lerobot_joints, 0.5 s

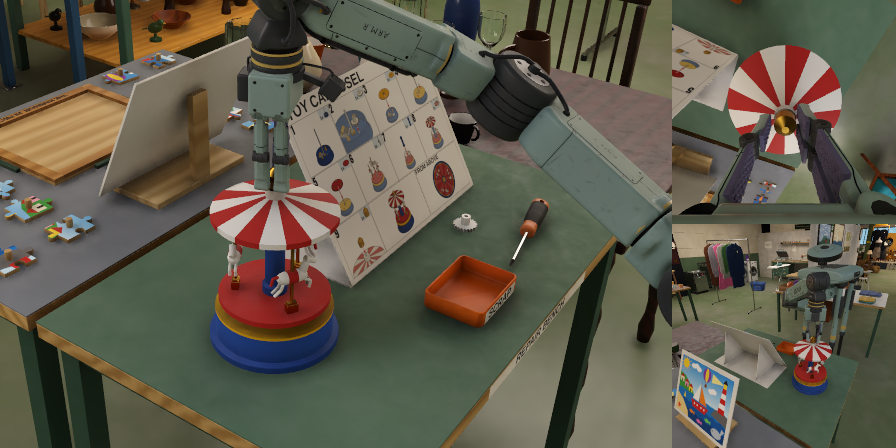R joints 3 116 -75 59 -74 115 -149, 725 286 267, 0 0 -100, -52 85 0, 31. Torso joints 617. Base. Camera -20 1034 835, 55 -65 -52, -74 -67 4
{"j1.pos": 3.2, "j2.pos": 115.6, "j3.pos": -74.6, "j4.pos": 58.7, "j5.pos": -74.1, "j6.pos": 115.3, "j7.pos": -148.8, "grip.pos": 26, "t1.pos": 617.3, "forward.pos": 0.0, "left.pos": 0.0, "turn_left.pos": 0.0}

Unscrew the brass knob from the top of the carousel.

{"j1.pos": 3.5, "j2.pos": 116.6, "j3.pos": -76.2, "j4.pos": 58.9, "j5.pos": -72.4, "j6.pos": 114.3, "j7.pos": -126.0, "grip.pos": 29, "t1.pos": 617.3, "forward.pos": -0.1, "left.pos": 0.1, "turn_left.pos": 0.0}
